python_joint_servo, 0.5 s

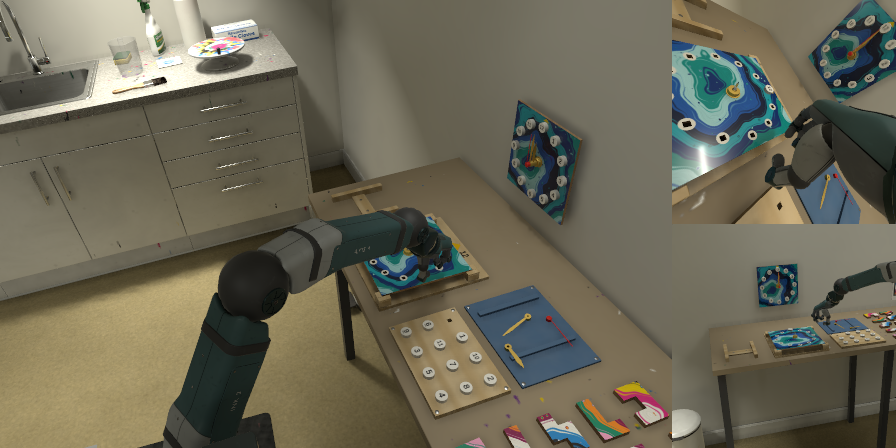R joints 63 25 87 30 -1, 364 -578 70, 0 0 -100, 47 -88 0, 19, tips 17 23 107, 17 71 108, 6 43 74. Torso joints 423. Base. Camera -388 -182 872, 77 -19 -61, -30 -95 -9
arm.servo_j([1.096, 0.439, 1.520, 0.522, -0.019])
arm.gripper.move(0.019)
arm.move_thumb(0.017, 0.023, 0.107)
arm.move_index(0.017, 0.071, 0.108)
arm.move_middle(0.006, 0.043, 0.074)
torso.move(0.423)
base.move(0.000, 0.000, 0.000)

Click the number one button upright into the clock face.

arm.servo_j([1.093, 0.441, 1.519, 0.521, -0.018])
base.move(-0.122, 0.000, 0.000)
